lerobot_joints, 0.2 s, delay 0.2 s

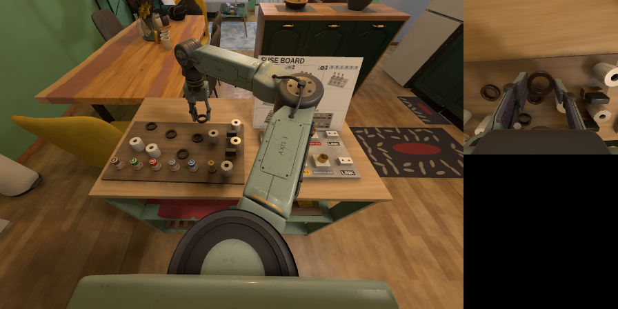R joints 30 103 -90 87 -77 91 -118, 774 140 86, 1 0 -100, -8 -100 0, 48. Torso joints 596. Base. Head 1 53. Camera 230 1 537, 60 1 -80, 1 -100 0
{"j1.pos": 29.8, "j2.pos": 103.2, "j3.pos": -89.7, "j4.pos": 86.7, "j5.pos": -77.0, "j6.pos": 90.8, "j7.pos": -118.1, "grip.pos": 40, "t1.pos": 596.3, "forward.pos": 0.0, "left.pos": 0.0, "turn_left.pos": 0.0, "pan.pos": 0.8, "tilt.pos": 53.4}

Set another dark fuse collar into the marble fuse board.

{"j1.pos": 44.8, "j2.pos": 105.7, "j3.pos": -86.7, "j4.pos": 92.5, "j5.pos": -73.9, "j6.pos": 92.5, "j7.pos": -122.9, "grip.pos": 34, "t1.pos": 596.4, "forward.pos": -0.1, "left.pos": -0.1, "turn_left.pos": 0.0, "pan.pos": 0.8, "tilt.pos": 53.3}
